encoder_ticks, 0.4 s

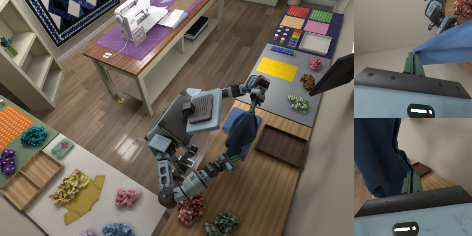R joints 127 59 -80 121 -100 22 15, 539 -93 368, 55 82 -15, 83 -54 11, 3. L joints 138 28 -46 69 130 -74 -132, 503 72 632, 4 -98 -19, 32 19 -93, 3. Torso joints 372. Base. Camera 532 -683 1576, -34 46 -82, 87 49 -8
3490,2715,1134,3427,906,2296,2223,3,3622,2363,1524,2831,3529,1211,545,3,372,0,0,2048

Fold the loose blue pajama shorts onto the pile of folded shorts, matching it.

3580,2743,1159,3421,1059,2435,2091,2,3623,2441,1493,2927,3508,1246,618,0,373,0,0,2048
